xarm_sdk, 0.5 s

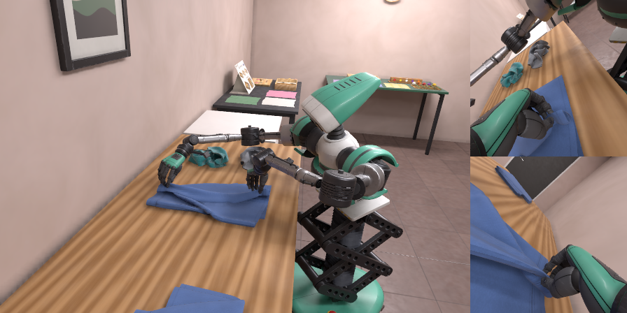R 753 -227 853, 41 15 -90, 55 74 38, 0, tips 16 38 124, 22 54 126, 2 49 126, -12 47 122, -28 49 109. L 401 -55 856, 0 0 -100, 24 97 0, 0, tips 15 -47 121, 21 -62 124, 5 -59 125, -12 -58 122, -28 -59 109. Base. Camera 945 1097 1540, -32 -86 -39, -94 33 3
right.set_servo_cartesian([753.2, -226.8, 853.3, 157.3, 12.8, 138.0])
right.set_gripper_position(0)
right.move_thumb(16.1, 38.0, 123.9)
right.move_index(21.9, 53.7, 125.7)
right.move_middle(1.7, 48.9, 126.2)
right.move_ring(-12.4, 47.4, 122.0)
right.move_little(-27.8, 49.0, 109.3)
left.set_servo_cartesian([401.2, -54.6, 855.5, 179.7, 0.2, 166.0])
left.set_gripper_position(0)
left.move_thumb(14.8, -46.7, 121.3)
left.move_index(20.9, -61.5, 124.0)
left.move_middle(4.5, -59.2, 124.9)
left.move_ring(-12.4, -57.5, 121.9)
left.move_little(-27.7, -59.4, 109.3)
base.move(0.0, 0.0, 0.0)

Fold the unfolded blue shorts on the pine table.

right.set_servo_cartesian([765.7, -195.3, 853.8, 157.2, 12.9, 138.0])
right.move_thumb(20.3, 73.7, 104.4)
right.move_index(19.0, 32.4, 115.2)
right.move_middle(5.7, 36.2, 118.9)
right.move_ring(-12.4, 47.8, 122.0)
right.move_little(-27.7, 49.3, 109.3)
left.set_servo_cartesian([400.5, -55.1, 855.9, 179.7, 0.2, 166.0])
left.move_thumb(19.8, -72.9, 105.3)
left.move_index(20.0, -47.4, 118.2)
left.move_middle(4.3, -49.5, 120.3)
left.move_ring(-12.4, -57.4, 121.8)
left.move_little(-27.8, -59.3, 109.3)
base.move(-12.3, -28.5, 0.0)
